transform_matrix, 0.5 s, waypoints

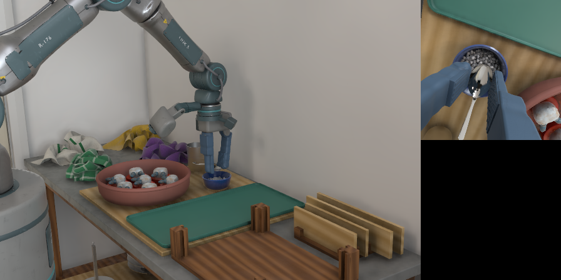R 626 181 69, -3 -6 -100, -97 -23 4, 27. Base. Camera 49 -1374 622, 33 90 -28, 93 -36 -4
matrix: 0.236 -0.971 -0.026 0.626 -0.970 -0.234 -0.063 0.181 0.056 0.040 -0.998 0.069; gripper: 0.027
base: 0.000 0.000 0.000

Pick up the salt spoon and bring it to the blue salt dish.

matrix: 0.240 -0.971 -0.020 0.626 -0.969 -0.239 -0.063 0.179 0.056 0.034 -0.998 0.054; gripper: 0.017
